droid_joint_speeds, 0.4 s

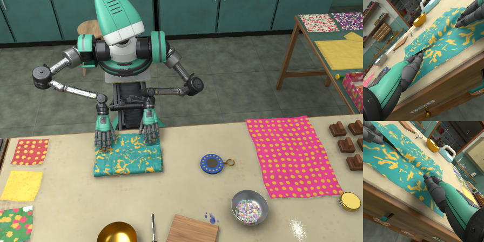R joints 106 48 -107 124 35 -72 91, 526 -101 840, 17 0 -99, 99 0 17, 30, tips 55 104 74, 27 144 97, 4 154 101, -18 145 97, -40 122 85. L joints 47 41 -46 129 17 -90 57, 508 113 848, 17 0 -98, -98 0 -17, 30, tips 55 -104 74, 27 -143 97, 4 -154 102, -17 -144 97, -40 -123 85. Torso joints 175. Base. Camera 1689 161 2270, -66 8 -75, 10 100 1

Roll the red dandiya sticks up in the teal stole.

[-0.01, -0.01, 0.01, -0.04, 0.00, 0.02, -0.02, 0.69, 0.000, 0.000, 0.000, 0.000, 0.000, 0.000, 0.000, 0.000, 0.000, 0.000, 0.000, 0.000, 0.000, 0.000, 0.000, 0.06, -0.04, 0.03, -0.05, 0.05, -0.03, -0.05, 0.69, 0.000, 0.000, 0.000, 0.000, 0.000, 0.000, 0.000, 0.000, 0.000, 0.000, 0.000, 0.000, 0.000, 0.000, 0.000, 0.000, 0.000, 0.000, 0.000]
